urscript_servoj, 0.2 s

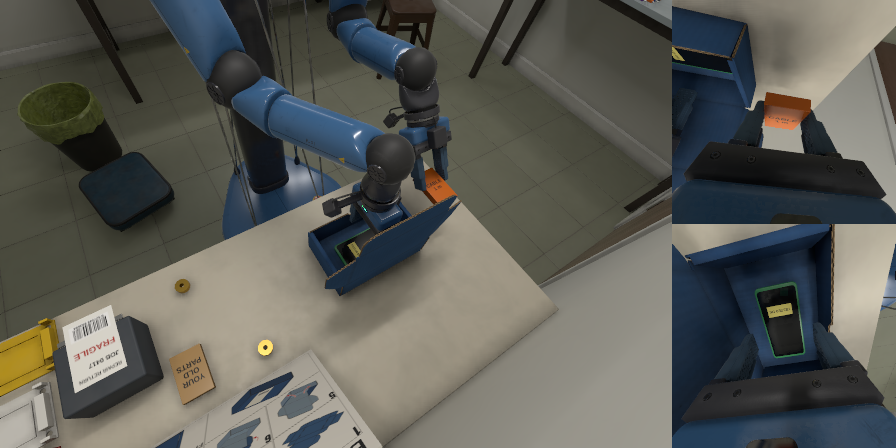R joints -24 26 74 0 -99 -66, 553 -9 872, 1 0 -100, -100 1 -1, 78. L joints -8 -6 115 -5 -71 9, 526 170 912, 61 0 -79, 0 100 0, 51. Torso joints 720. Base. Camera 773 -260 1453, -40 30 -87, 51 86 6
servoj([-0.4146, 0.4599, 1.2894, -0.0062, -1.7357, -1.1518]) # right
rq_move(44) # right
servoj([-0.1472, -0.1039, 2.0074, -0.0937, -1.2478, 0.1493]) # left
rq_move(117) # left
set_torso([0.720])
set_base([0.000, 0.000, 0.0000])

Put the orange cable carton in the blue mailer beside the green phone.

servoj([-0.3582, 0.4006, 1.4752, -0.0062, -1.8367, -1.1036]) # right
servoj([-0.1496, -0.1028, 2.0068, -0.0957, -1.2489, 0.1512]) # left
rq_move(122) # left
set_base([0.000, 0.000, 0.0001])
